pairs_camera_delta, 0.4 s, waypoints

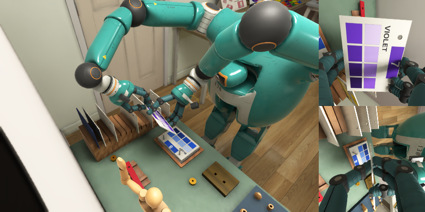R -54 -5 711, 60 34 72, 65 -74 -19, 0, tips 0 -9 146, 12 8 147, -12 8 146. L 5 42 717, -68 73 13, -57 -39 -72, 101, tips 0 62 146, 12 -56 147, -12 -57 147. Base. Camera 1472, -1 -73 -68

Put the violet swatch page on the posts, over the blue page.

R: position x=-10 y=-8 z=-2 rotation rx=-0.5 ry=-0.6 rz=+0.3 grip=+15 thumb thumb_x=+0 thumb_y=-8 thumb_z=-1 index index_x=+0 index_y=+8 index_z=-1 middle middle_x=+0 middle_y=+6 middle_z=+0 | L: position x=+5 y=+4 z=+3 rotation rx=+0.6 ry=+0.7 rz=-1.1 grip=-15 thumb thumb_x=+0 thumb_y=-5 thumb_z=+1 index index_x=+0 index_y=+5 index_z=+1 middle middle_x=+0 middle_y=+3 middle_z=+1
